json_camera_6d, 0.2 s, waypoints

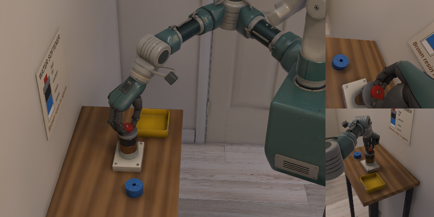R -97 48 1380, 0 79 61, -79 38 -48, 22, tips 15 29 124, 24 65 125, 6 66 125, -10 43 56, -22 42 51. Base. Camera 985, 0 -80 -60
{"arm": {"position": [-0.097, 0.048, 1.380], "rotation": [0.613, 0.480, -0.627, -0.790, 0.377, -0.483], "gripper": 0.022, "thumb": [0.015, 0.029, 0.124], "index": [0.024, 0.065, 0.125], "middle": [0.006, 0.066, 0.125], "ring": [-0.010, 0.043, 0.056], "little": [-0.022, 0.042, 0.051]}, "base": [0.000, 0.000, 0.000]}

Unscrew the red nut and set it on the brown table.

{"arm": {"position": [-0.098, 0.048, 1.380], "rotation": [0.855, 0.309, -0.415, -0.518, 0.518, -0.681], "gripper": 0.007, "thumb": [0.016, 0.061, 0.110], "index": [0.022, 0.051, 0.120], "middle": [0.006, 0.051, 0.119], "ring": [-0.011, 0.042, 0.056], "little": [-0.021, 0.041, 0.051]}, "base": [0.000, 0.000, 0.000]}
